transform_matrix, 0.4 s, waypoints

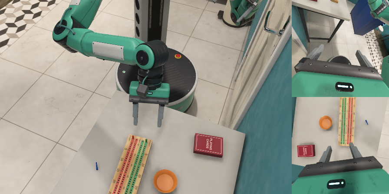R 719 -381 119, 39 -20 -90, -45 -89 1, 60. L 407 85 196, 15 -76 -63, -84 -43 33, 110. Camera 1099 -553 782, -56 24 -79, 38 92 1
right matrix: 0.803 -0.448 0.392 0.719 -0.399 -0.894 -0.205 -0.381 0.443 0.008 -0.897 0.119; gripper: 0.060
left matrix: 0.524 -0.839 0.146 0.407 -0.478 -0.432 -0.765 0.085 0.705 0.331 -0.627 0.196; gripper: 0.110

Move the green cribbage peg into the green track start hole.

right matrix: 0.804 -0.449 0.390 0.715 -0.398 -0.894 -0.207 -0.379 0.441 0.011 -0.897 0.138
left matrix: 0.523 -0.839 0.147 0.408 -0.478 -0.432 -0.765 0.085 0.706 0.330 -0.627 0.196
